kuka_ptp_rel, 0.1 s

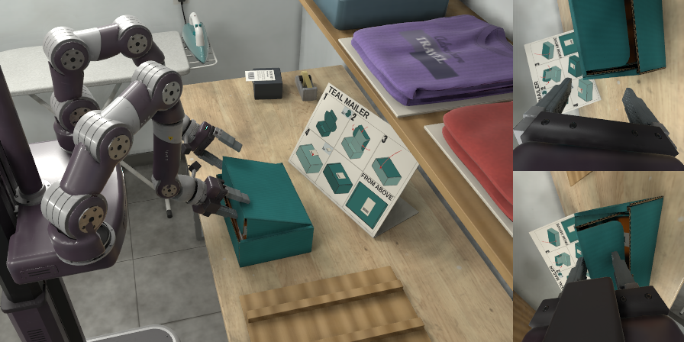R joints -37 40 20 130 32 -63 96, 438 -38 162, 81 2 -58, -58 -2 -81, 49. L joints 17 5 74 94 -43 -51 89, 458 187 154, 75 -32 -57, -48 32 -82, 94. Torso joints 852. Base. Camera 233 -1045 1186, 18 73 -66, 97 -24 0

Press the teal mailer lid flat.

R: PTP_REL {A1 -0.38, A2 0.81, A3 0.61, A4 -0.44, A5 0.25, A6 -1.22, A7 0.60}
R: GRIP(48.0)
